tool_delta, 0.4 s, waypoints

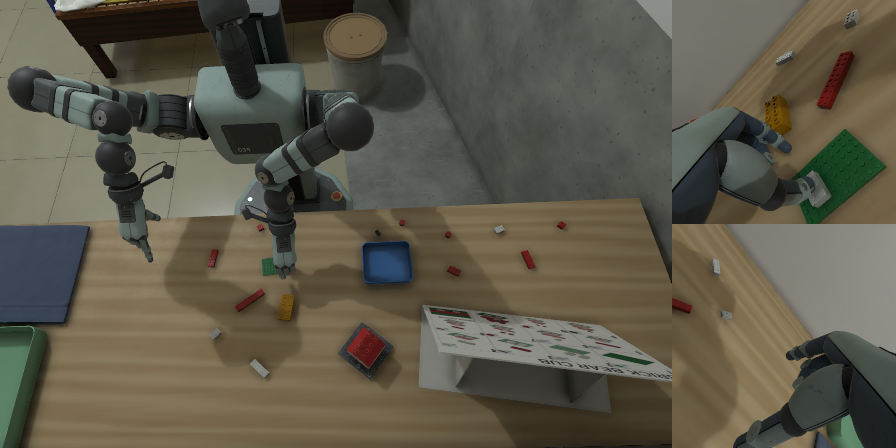R -446 842 366, 0 100 0, 1 0 -100, 61, tips 13 -11 103, 13 89 104, 5 37 62, -9 33 55. L -180 1010 351, -7 99 -9, -14 8 99, 19, tips 13 -18 104, 12 -63 106, 5 -37 62, -8 -34 55. Base. Camera 1037, -4 91 42, 100 4 0

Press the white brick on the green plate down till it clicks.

R500504501500500500501t500500500i501500500m500500500r500500500 L500495504500499500503t499502502i500500500m500500499r500500500 B500500500
